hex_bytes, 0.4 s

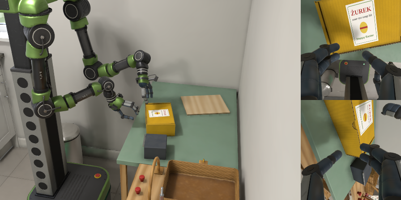R -87 1010 1629, 83 55 -11, 54 -83 -14, 36, tips 0 -27 146, 12 27 147, -12 26 147. L -8 954 1718, 22 97 -4, -24 1 -97, 46, tips 0 32 145, 12 -31 146, -12 -31 147. Base. Camera 1905, 0 49 87, 100 -1 0

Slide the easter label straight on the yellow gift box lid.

4EAA2E64080D7B596E90580079C80180086180280085B8016943CB65D84BAD78CB84E80084A8008007BB8008007B6800800800800
